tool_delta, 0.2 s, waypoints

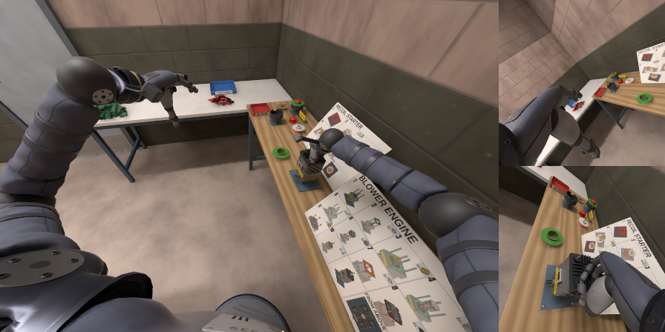R 277 524 534, 1 100 0, 26 0 97, 0, tips 17 36 106, 18 56 109, 7 44 65, -10 40 58, -21 40 53. L -189 229 460, 17 88 44, -32 47 -83, 96, tips 15 13 123, 24 -106 124, 6 -106 126, -10 -40 66, -22 -39 60. Base. Camera 1554, 0 72 69, 100 0 0

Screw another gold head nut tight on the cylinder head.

R501499500500500507500t502517490i504482487m500500500r500500499l500500500 L500500500t500500500i500500500m500500500r500500499l501500500 B500500500
